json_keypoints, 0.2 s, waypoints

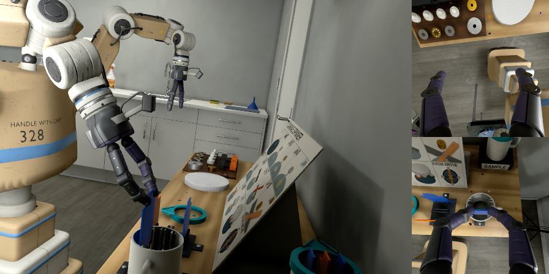R 541 -340 979, 60 4 -80, 8 -100 0, 23, tips 0 -19 146, 0 21 146. L 369 361 1053, 0 0 -100, 0 -100 0, 126, tips 0 75 146, 0 -74 147. Base. Camera 713 -835 1175, -17 97 -18, 97 20 13
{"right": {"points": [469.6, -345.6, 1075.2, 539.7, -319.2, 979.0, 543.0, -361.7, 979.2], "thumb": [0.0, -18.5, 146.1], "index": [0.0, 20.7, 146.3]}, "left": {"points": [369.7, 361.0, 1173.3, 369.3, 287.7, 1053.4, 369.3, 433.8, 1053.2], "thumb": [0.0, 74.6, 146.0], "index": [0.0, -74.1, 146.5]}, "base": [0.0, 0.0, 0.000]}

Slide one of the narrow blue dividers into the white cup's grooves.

{"right": {"points": [470.4, -346.6, 1040.4, 540.7, -327.5, 944.0, 542.8, -355.2, 944.1], "thumb": [0.0, -7.7, 142.5], "index": [0.0, 4.4, 140.9]}, "left": {"points": [369.9, 360.7, 1173.2, 369.6, 287.4, 1053.3, 369.5, 433.5, 1053.0]}}
